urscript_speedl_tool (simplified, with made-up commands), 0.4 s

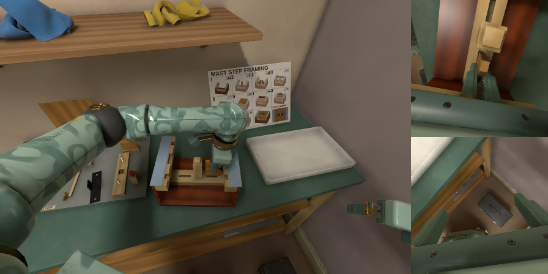R 417 443 159, 14 91 40, 94 1 -34, 110. L 27 491 339, -17 99 1, 2 0 100, 8. Base. Head 20 46. Camera 586, 0 72 69, 100 0 0

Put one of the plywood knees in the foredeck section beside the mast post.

right: speedl(in_tool([0.000, 0.000, 0.000, 0.00, 0.00, 0.00]), a=5)
right: rq_move(0)
left: speedl(in_tool([0.004, -0.001, 0.005, 0.00, 0.00, 0.00]), a=5)
left: rq_move(255)
set_base([0.000, 0.000, 0.000])
set_head([0.00, 0.00])
